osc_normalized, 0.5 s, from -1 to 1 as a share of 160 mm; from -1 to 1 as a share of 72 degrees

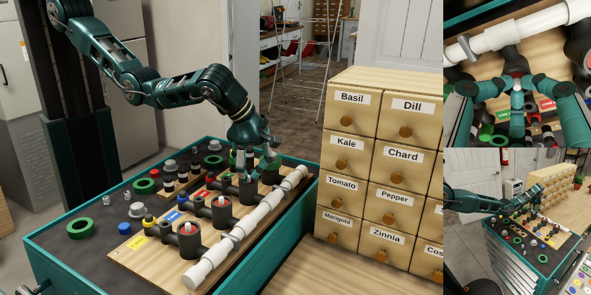R 659 170 74, 0 -1 -100, -53 -85 1, 11, tips 0 -14 152, 12 7 152, -11 6 152. Base. Camera 1226 -330 504, -73 54 -42, 61 79 -4

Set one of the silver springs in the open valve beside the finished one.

[-0.262, 0.053, 0.229, 0.004, 0.000, 0.003, 0.67, 0.000, -0.034, 0.005, 0.035, 0.022, 0.001, -0.041, 0.023, 0.002, 0.000, 0.000, 0.000]
